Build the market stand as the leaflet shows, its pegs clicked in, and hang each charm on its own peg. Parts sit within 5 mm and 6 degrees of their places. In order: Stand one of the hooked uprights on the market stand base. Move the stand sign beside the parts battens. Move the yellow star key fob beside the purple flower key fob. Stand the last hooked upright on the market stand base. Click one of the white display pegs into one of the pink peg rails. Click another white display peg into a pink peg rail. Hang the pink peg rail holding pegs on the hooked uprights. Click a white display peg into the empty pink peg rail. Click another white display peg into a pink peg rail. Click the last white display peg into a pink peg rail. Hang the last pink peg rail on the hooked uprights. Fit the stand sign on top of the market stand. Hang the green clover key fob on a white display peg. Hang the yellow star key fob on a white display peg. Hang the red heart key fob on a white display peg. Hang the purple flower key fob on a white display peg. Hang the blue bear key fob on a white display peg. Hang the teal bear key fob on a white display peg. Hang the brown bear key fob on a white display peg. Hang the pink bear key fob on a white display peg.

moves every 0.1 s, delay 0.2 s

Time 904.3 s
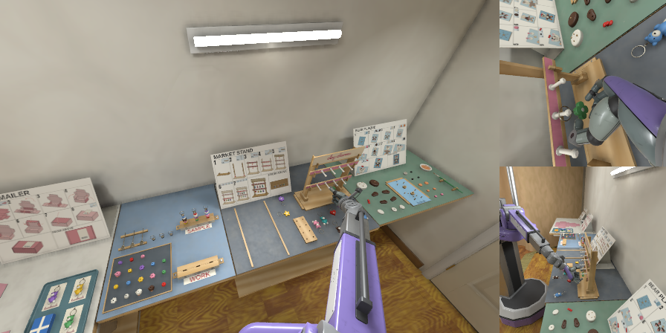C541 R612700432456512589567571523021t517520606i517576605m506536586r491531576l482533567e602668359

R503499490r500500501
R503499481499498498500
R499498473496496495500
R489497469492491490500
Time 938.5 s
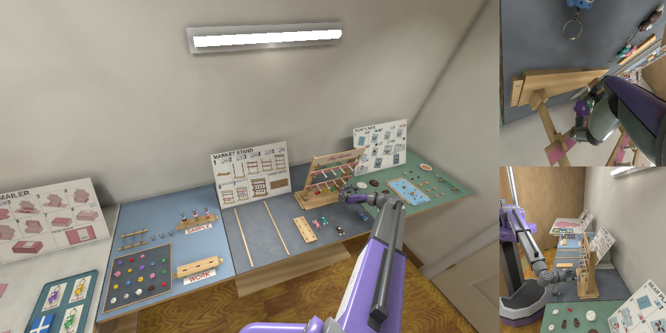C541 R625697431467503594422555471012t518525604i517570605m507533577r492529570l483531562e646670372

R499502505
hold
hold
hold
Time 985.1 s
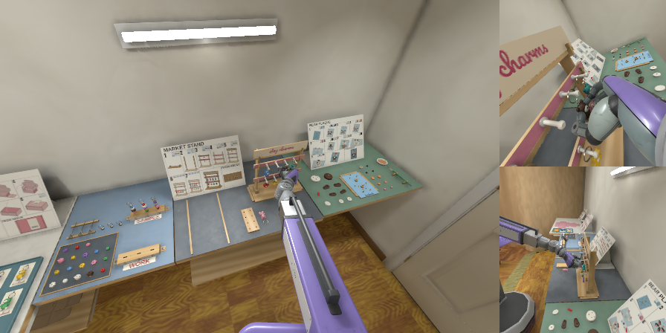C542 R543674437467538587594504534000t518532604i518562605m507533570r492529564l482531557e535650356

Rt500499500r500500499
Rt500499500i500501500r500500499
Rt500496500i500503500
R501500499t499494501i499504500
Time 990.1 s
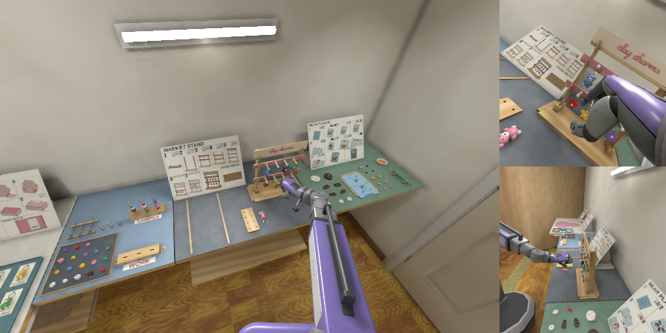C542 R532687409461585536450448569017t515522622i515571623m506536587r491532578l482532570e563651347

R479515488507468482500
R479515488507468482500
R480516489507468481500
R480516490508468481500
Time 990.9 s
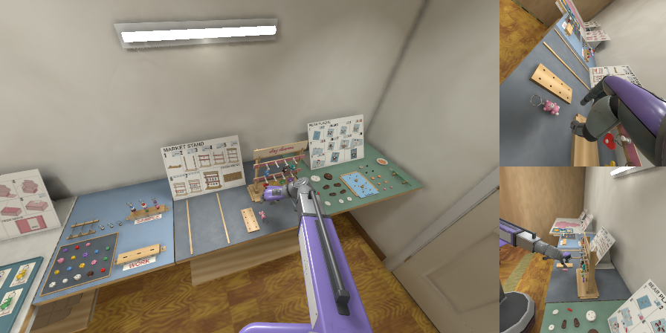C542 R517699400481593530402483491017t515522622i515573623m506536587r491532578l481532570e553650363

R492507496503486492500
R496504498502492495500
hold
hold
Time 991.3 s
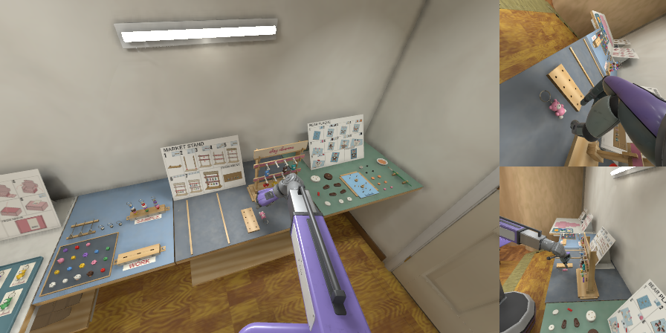C542 R513703398488594532406499465017t515522622i515573623m506536587r491532578l481532570e544648368

hold
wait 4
R501504497
R502508493500501500500
R504515489
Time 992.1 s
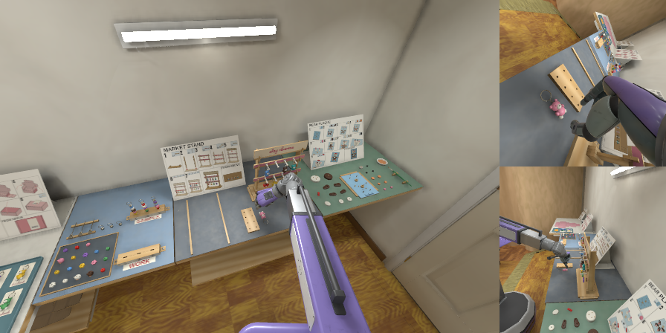C542 R513703398488594532406500465017t515522622i515573623m506536587r491532578l481532570e543648368

R506520486499502500500
R505522489
R503520492
R501516496
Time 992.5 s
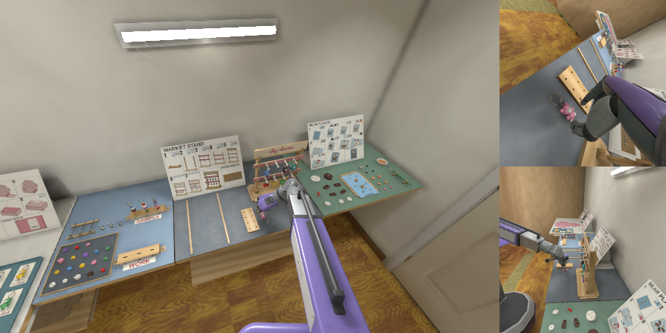C542 R514711394488594532406500467017t515522622i515573623m506536587r491532578l481532570e545654364

R501511498
R501506499
hold
hold
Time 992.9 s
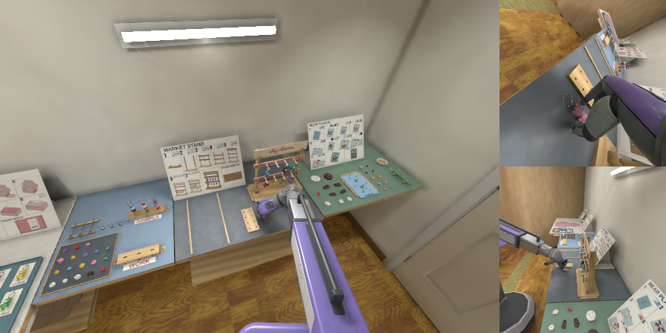C542 R514715393488594532406500467017t515522622i515573623m506536587r491532578l481532570e545658363

hold
Rt500503500i500498500
Rt500505500i500496500
hold
Rt500504500i500496500m500501500
Rt500504500i500496500
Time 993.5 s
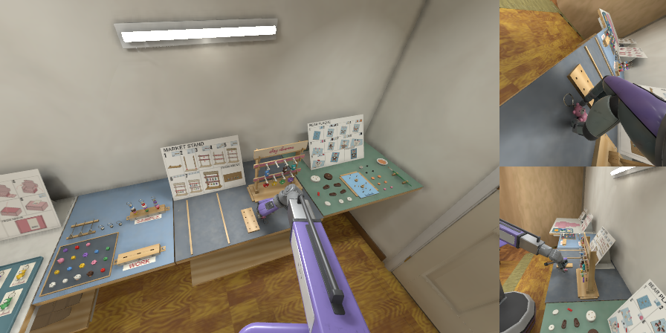C542 R515715393489594532406500467013t515525622i515570623m506536587r491532578l481532570e545658363

Rt500504500i500496500
Rt500504500i501495499
Rt500504500i501495499
Rt500499500i500500501
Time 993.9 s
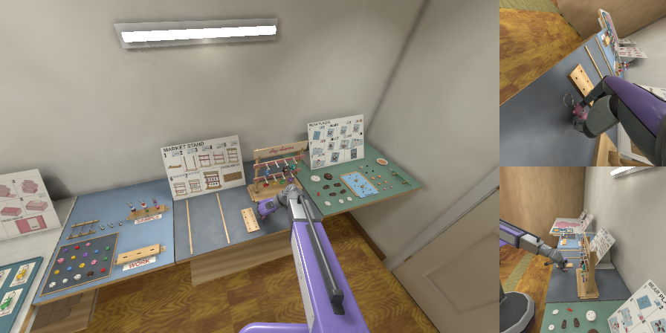C542 R515715393489594532406500467006t515530622i515565623m506537586r491532578l481532570e545658363

Rt500504498i500499500m500499500l501500500
Rt501509497i501494499m500498496r500499496l501500497
Rt501512496i501489498l502499496
R500499499t501510497m500498496r500499496
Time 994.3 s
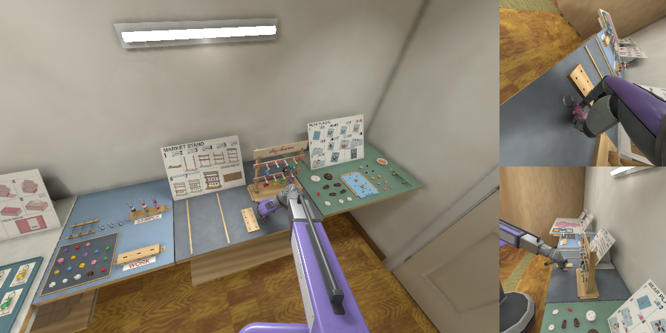C542 R515715393489594532406500467004t515531621i516565623m506536586r491532578l482532570e545658363

R500498499t501510497i502489497m500498496r500499496l502500496
R501495499t501512497i502488497m500498496r500499496l502500496
R501491498m500499496r500499496l501500496
R502487496m500499496r500499496l501499496
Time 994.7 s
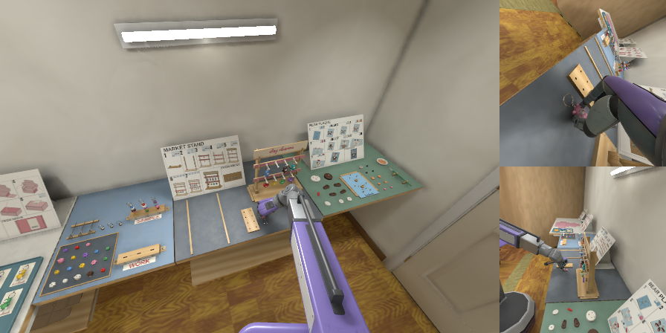C542 R514715393489594532406500467001t515532621i516563622m506534581r492530573l483531565e545658363

R502485494m500499496r500499496l501500496
R503487494m501499496r500499496
R502491495m501499496r500499496l500500498
R502495497
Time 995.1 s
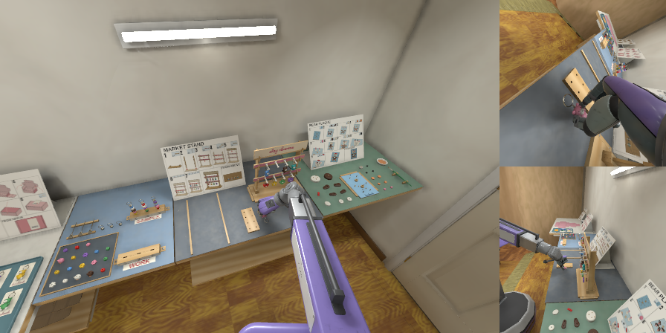C542 R515710392489594532406500467000t515533622i516563622m506532576r492529568l483530559e545654362

R501498498m500500497r500500497l500500499
hold
hold
R502498500500503500500m500501498r500501498
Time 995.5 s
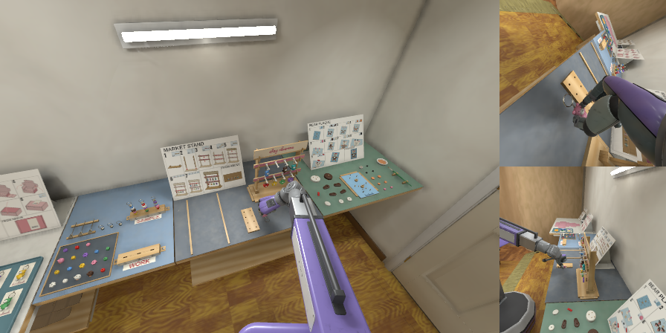C542 R515708391489594532406500467000t515533622i516563622m507532572r492528565l483530557e545652361

R503496502499506501500
R506493505498512503500
R508491508498517505500
R511489511497522507500
R513488512496525509500
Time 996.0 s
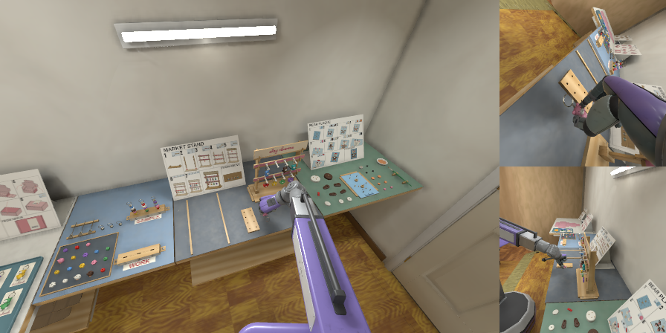C542 R516707392490594531403498474000t515533622i516563622m507533570r492529564l483531557e546651360

R514489513495526510500
R514490512494527510500
R513492512494527510500
R513492511494526511500
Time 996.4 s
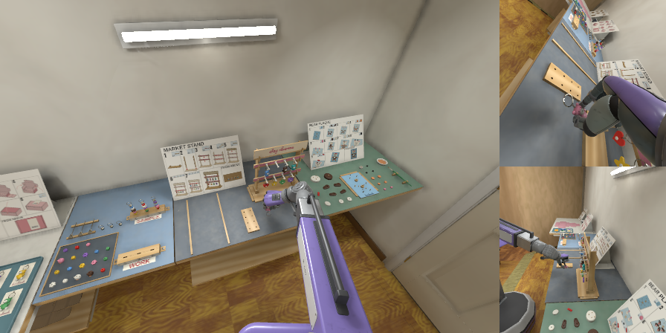C542 R521702397489595529401487506000t515533622i516563622m507533570r492529564l483531557e552650357

R513493511494525511500
R514493511494525512500
R513494511494525513500
R512494510494525514500
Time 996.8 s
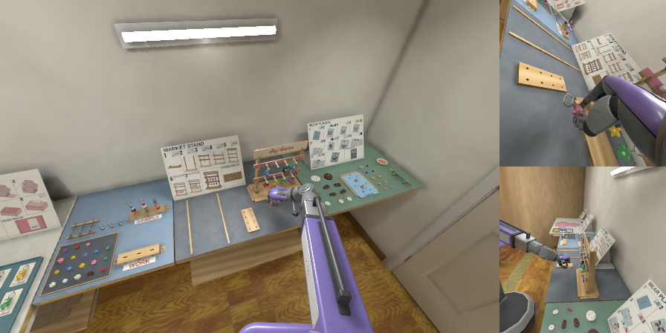C542 R526699402485596525412475541000t515533622i516563622m507533570r492529564l483531557e556650354

R512494510495525514500
R513494509495525514500
R512494509495524515500
R512494509495523515500
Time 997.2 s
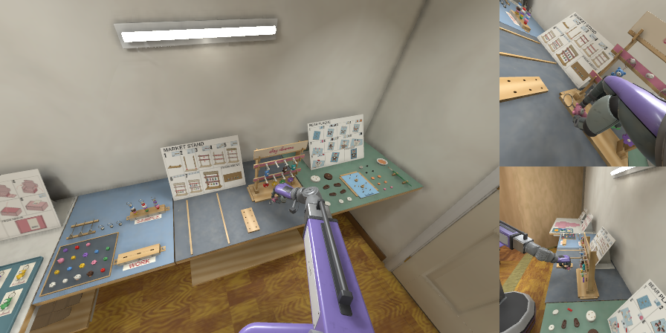C542 R530696406475594523437466570000t515533622i516563622m507533570r492529564l483531557e559651351

R511495509496523516500
R511495508496523516500
R510495508497523517500
R509494508497523517500
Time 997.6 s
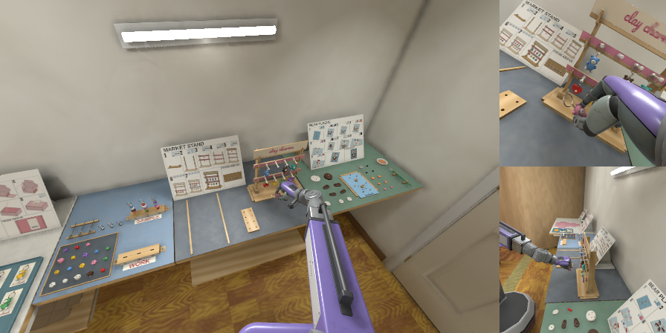C542 R534694410464590526470463588000t515533622i516563622m507533570r492529564l483531557e560652348

R509494507498523517500
R508493507498523518500
R508493506499523518500
R507493506499522518500
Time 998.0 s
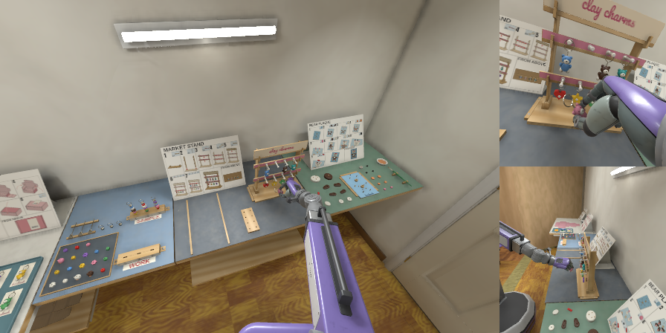C542 R537691414453581535507464593000t515533622i516563622m507533570r492529564l483531557e558654345

R506493505500522518500
R504492506501522518500
R502491505502522518500
R502491504503522517500
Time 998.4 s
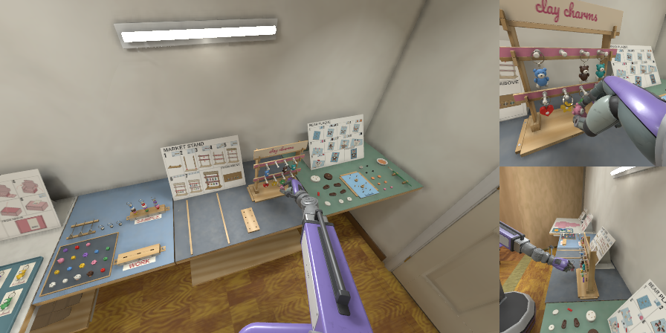C542 R540687418446567551547474584000t515533622i516563622m507533570r492529564l483531557e553655342

R499490503504521516500
R497488503505521516500
R494484502505522515500
R491482501506522514500
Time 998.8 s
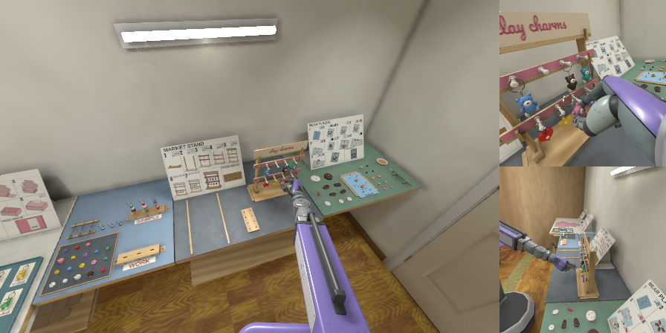C542 R541684420449555566571484569000t515533622i516563622m507533570r492529564l483531557e547654341

R488482499506521512500
R486482498506519510500
R488485498505514507500
R491489499503509504500
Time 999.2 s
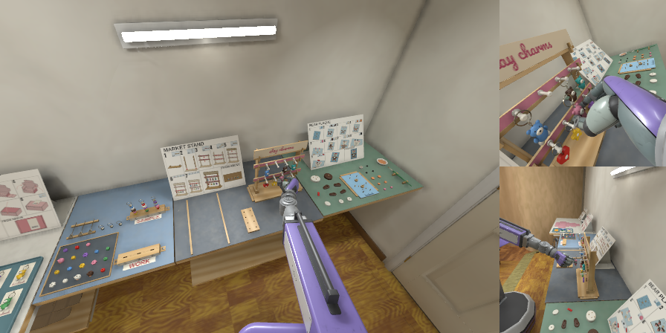C542 R538676421461541583589495544000t515533622i516563622m507533570r492529564l483531557e535652340

R496495499
R499498499501502501500
hold
R501500499500500500500
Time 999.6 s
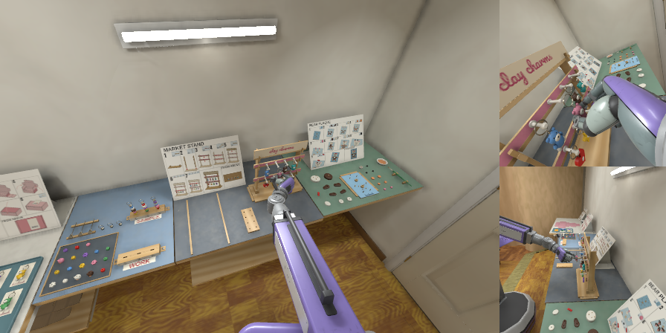C542 R534671421471535589595500531000t515533622i516563622m507533570r492529564l483531557e527650340

hold
hold
hold
R501501501500499501500
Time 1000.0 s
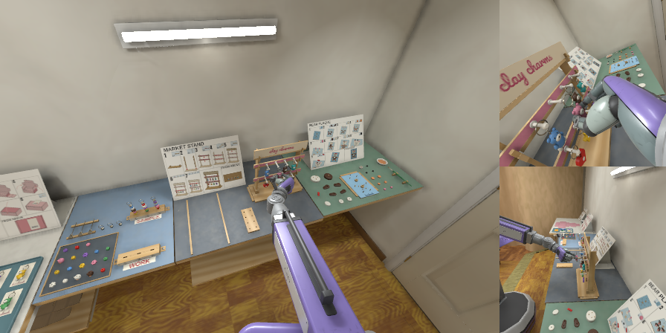C542 R534671421471534589595500531000t515533622i516563622m507533570r492529564l483531557e527649340

R500501504500498502500
R499502508500498503500
R498501511500497503500
R497501513
R497501512
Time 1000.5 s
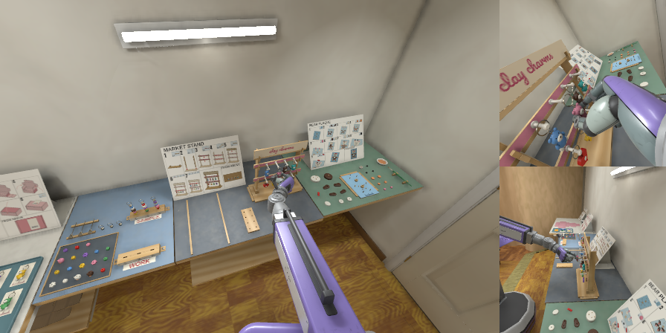C542 R534671423469534589595502532000t515533622i516563622m507533570r492529564l483531557e527650342

R497502510
R498502508
R498502505
R499501503
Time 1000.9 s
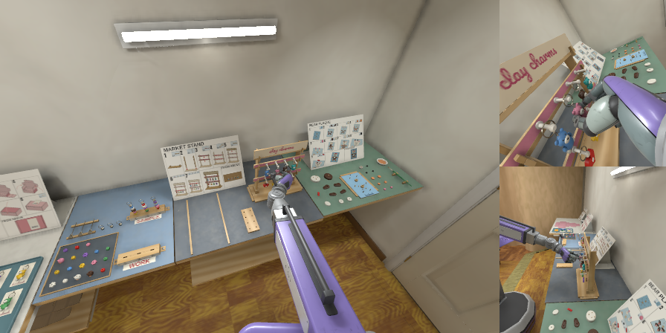C542 R533672429467533588594504534000t515533622i516563622m507533570r492529564l483531557e527650348

hold
hold
hold
Rt501506498i501494499
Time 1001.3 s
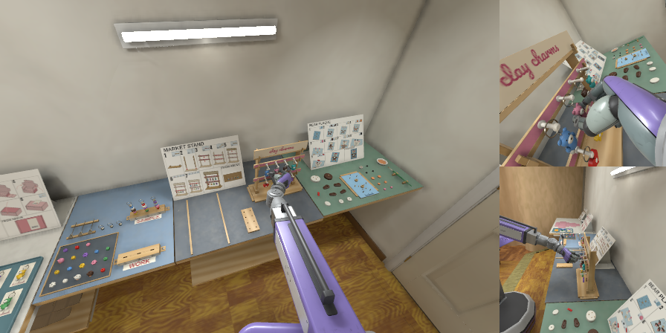C542 R532672430467533588594504534000t515533622i516563622m507533570r492529564l483531557e526651349

Rt501500500i500501500r500500501
Rt500499500r500500501
Rr500500499
Rt500499500i500501500r500500499
Rt500499500
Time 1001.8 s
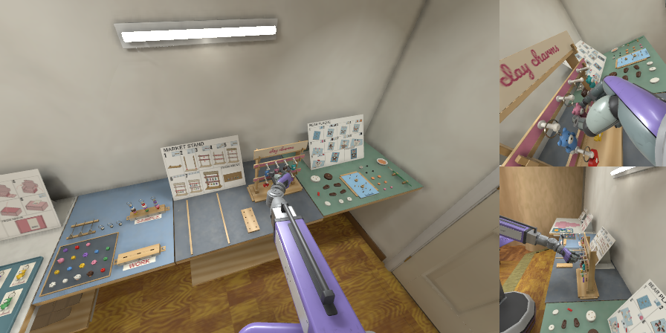C542 R532672430467533588594504534002t515532622i516565622m507533570r493529565l483531557e526651349

Rt500497500i500503500
Ri500502500
Rt500496500i500502500m500500504r499500503l500500502
Rt500497500i500502500m500501506r499501507l500500505
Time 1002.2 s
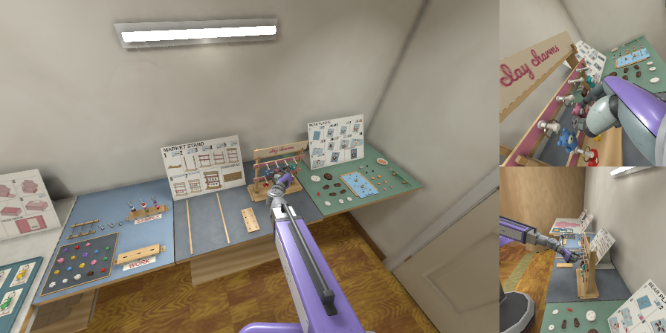C542 R532672430467533588594504534005t515530622i516566622m507533570r493529565l483530557e526651349

Rm499502511r499501505l500501510
Ri499501501m499501506
R502500496m499500507r500501503l500501503
R503500493m500501506r500501503l500501502
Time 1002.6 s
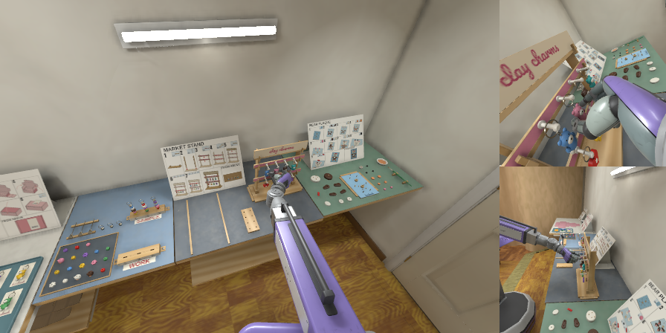C542 R532672430467533588594504534010t515526622i516569622m507534577r492530570l483530562e526651349

R504501487501501500500r500501503l500501502
R504501481501502500500r499501503l500501502
R498503477502503500500m500502502l500501502
R489505479504504500500r500500502l500501502
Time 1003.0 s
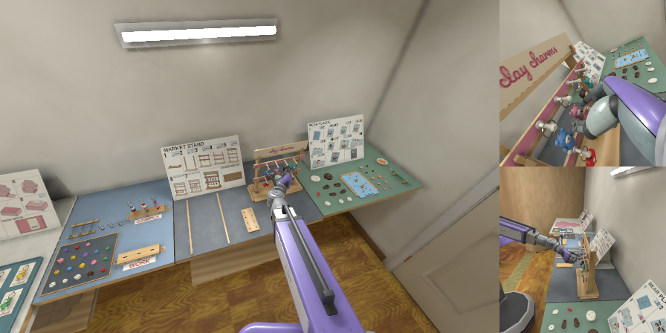C542 R533672428467533588594503534011t515526622i515569623m507535585r492531574l482532566e527651347

R481508484507503501500
R476508490508502501500r500500501
R478508495508500501500l501500502
R484505498506499500500
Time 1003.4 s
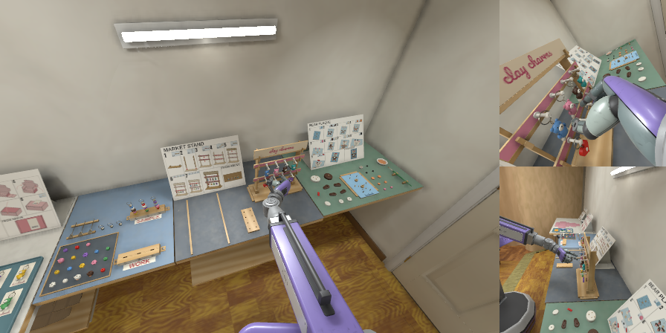C542 R529674420471528591595502530012t515526622i515569623m507536587r491531577l482533569e522654339

R492503499l500500501
R497501499501499500500l500500501
hold
R501500499
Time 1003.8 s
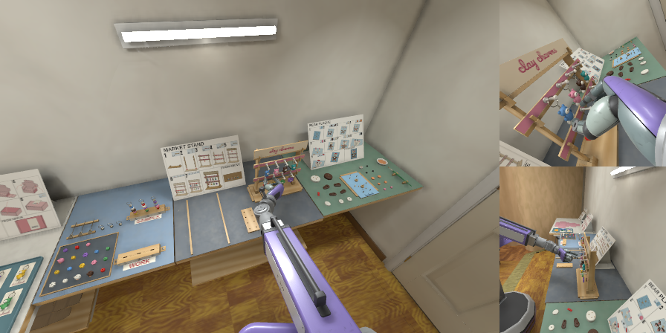C542 R523676419471521593595500530012t515526622i515569623m507537587r491532578l482532570e517659338

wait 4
Rt500504500i501494499
Rt500505500i501493499
Rt500505500
Rt500505500i499500500
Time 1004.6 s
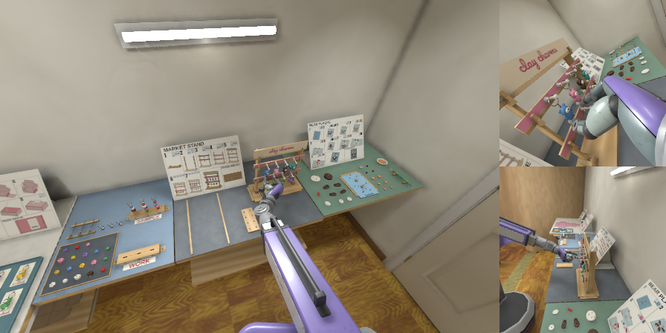C542 R522676419470521593595500531011t515527622i515568623m507537587r491532578l482532570e517659338

hold
Ri500501500
hold
hold
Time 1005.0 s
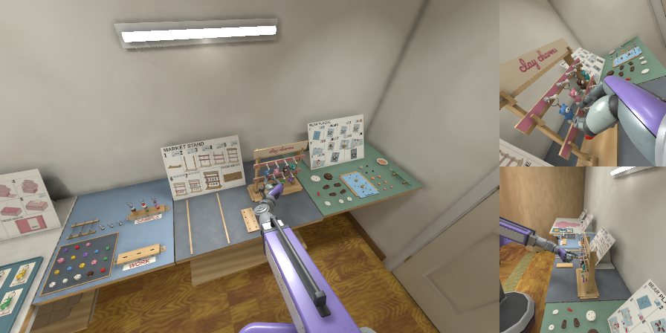C542 R522676419470521593595500531002t515533622i515564622m507537587r491532578l482532570e517659338

Ri500501501
hold
hold
Ri500497500
Rt500503499
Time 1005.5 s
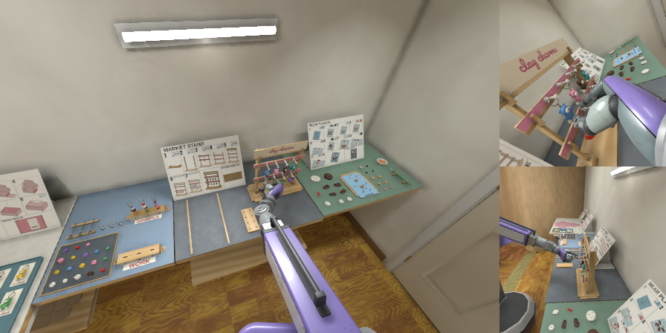C542 R522676419470521593595500531002t515534622i516565623m507537587r491532578l482532570e517659338

Rt501508498i501493499m500499497r500499497l501500498
R500500500t499500500i500499500m499500500r500499500l500500501
R500500502t499497501m500500501
R499499505r500500501
R498499508
